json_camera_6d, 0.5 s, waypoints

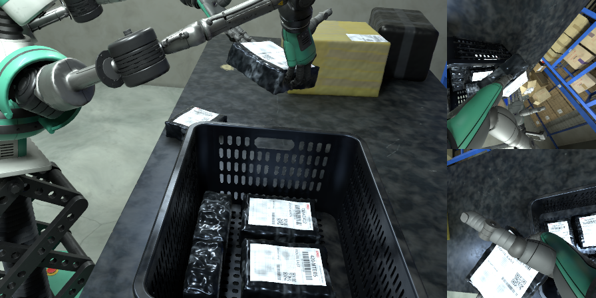R 149 -222 1046, -33 4 94, 58 79 17, 72, tips 123 22 43, 21 108 123, 2 111 124, -11 110 120, -28 95 107. L 65 -362 1109, 76 -6 -65, -29 -92 -26, 96, tips 15 12 123, 26 -144 96, 7 -158 97, -15 -149 93, -35 -118 92. Camera 747, 4 -87 -50
{"right": {"position": [0.149, -0.222, 1.046], "rotation": [0.742, -0.606, 0.288, 0.583, 0.795, 0.169], "gripper": 0.072, "thumb": [0.123, 0.022, 0.043], "index": [0.021, 0.108, 0.123], "middle": [0.002, 0.111, 0.124], "ring": [-0.011, 0.110, 0.120], "little": [-0.028, 0.095, 0.107]}, "left": {"position": [0.065, -0.362, 1.109], "rotation": [0.579, -0.386, 0.718, -0.293, -0.920, -0.259], "gripper": 0.096, "thumb": [0.015, 0.012, 0.123], "index": [0.026, -0.144, 0.096], "middle": [0.007, -0.158, 0.097], "ring": [-0.015, -0.149, 0.093], "little": [-0.035, -0.118, 0.092]}}

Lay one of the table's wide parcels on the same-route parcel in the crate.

{"right": {"position": [0.145, -0.226, 1.046], "rotation": [0.742, -0.608, 0.283, 0.571, 0.794, 0.208], "gripper": 0.057, "thumb": [0.123, 0.022, 0.043], "index": [0.021, 0.105, 0.125], "middle": [0.004, 0.105, 0.125], "ring": [-0.013, 0.106, 0.122], "little": [-0.027, 0.092, 0.108]}, "left": {"position": [0.065, -0.361, 1.101], "rotation": [0.585, -0.370, 0.721, -0.322, -0.923, -0.212], "gripper": 0.096, "thumb": [0.015, 0.012, 0.123], "index": [0.027, -0.144, 0.096], "middle": [0.005, -0.154, 0.101], "ring": [-0.018, -0.145, 0.097], "little": [-0.035, -0.118, 0.091]}}
